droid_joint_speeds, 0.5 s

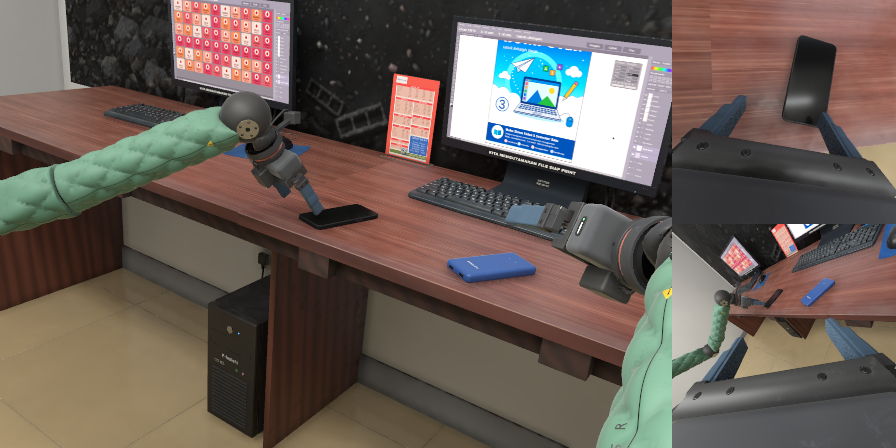R joints -5 58 26 110 -68 60 -20, 674 -561 201, 64 71 -29, 59 -70 -40, 110. L joints 50 16 -45 92 -152 84 30, 934 1 40, 58 -16 -80, -27 -96 0, 100. Torso joints 536. Camera 13 -720 441, 77 53 -36, 59 -81 8

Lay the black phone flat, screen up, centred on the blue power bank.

[0.00, 0.00, 0.00, 0.00, 0.00, 0.00, 0.01, 0.00, 0.18, -0.12, -0.15, -0.33, 0.06, -0.17, 0.00, 0.09, -0.002]
